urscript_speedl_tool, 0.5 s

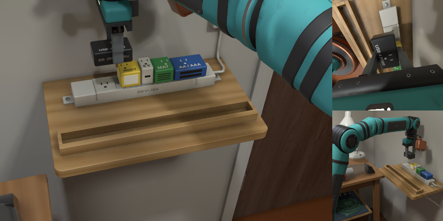R -77 489 698, 1 100 0, -29 1 96, 45. Camera 621, 3 68 73, 100 -5 0

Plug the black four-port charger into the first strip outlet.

speedl(in_tool([0.029, 0.023, 0.101, -0.01, 0.00, 0.00]), a=5)
rq_move(173)
